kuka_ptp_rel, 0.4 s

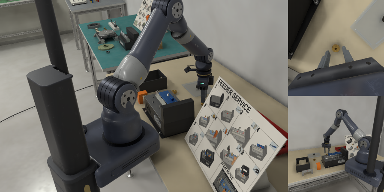R joints -2 55 79 0 46 -120, 564 22 893, 0 0 -100, 85 53 0, 41. Torso joints 582. Base. Camera -449 -792 1629, 54 69 -48, 75 -66 -10

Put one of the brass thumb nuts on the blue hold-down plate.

PTP_REL {A1 0.07, A2 0.68, A3 0.12, A4 0.00, A5 -0.79, A6 -0.07}
